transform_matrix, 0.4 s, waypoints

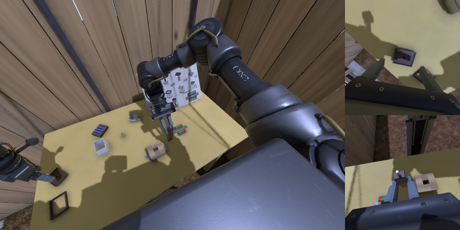R 401 -134 148, -69 -5 -72, -13 99 6, 23. L 450 427 83, 0 0 -100, -74 -67 0, 92. Base. Camera 121 -28 621, 58 -26 -77, -40 -92 0
right matrix: -0.712 -0.131 -0.690 0.401 -0.136 0.990 -0.049 -0.134 0.689 0.059 -0.722 0.148; gripper: 0.023
left matrix: 0.673 -0.740 0.002 0.450 -0.740 -0.673 -0.001 0.427 0.002 0.000 -1.000 0.083; gripper: 0.092
base: 0.000 0.000 0.000

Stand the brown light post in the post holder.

right matrix: -0.706 -0.096 -0.702 0.391 -0.069 0.995 -0.067 -0.064 0.705 0.001 -0.709 0.142; gripper: 0.000
left matrix: 0.673 -0.739 0.006 0.451 -0.739 -0.673 0.000 0.427 0.003 -0.005 -1.000 0.083
